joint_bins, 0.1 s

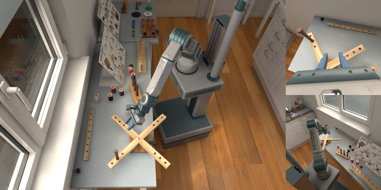R joints -45 39 -5 98 129 -21 82, 594 359 946, 57 5 -82, 8 -100 -1, 36. Torso joints 539. Base. Camera 701 989 2065, -18 -58 -79, -96 29 0

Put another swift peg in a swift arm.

121 125 120 137 126 125 145 83 128 128 128 128
